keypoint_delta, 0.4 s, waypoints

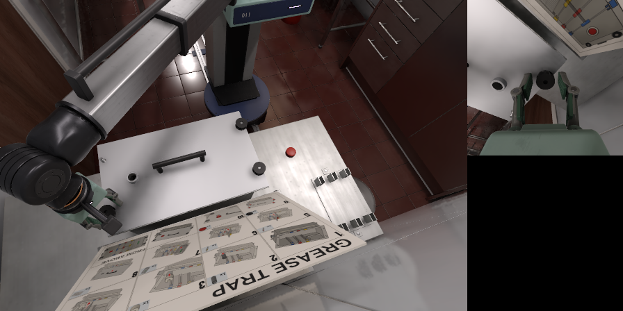R -253 555 108, 4 100 -3, -52 0 -85, 48. Camera 767, 5 91 42, 100 -6 0

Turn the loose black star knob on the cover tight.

R506500497473500509506500503
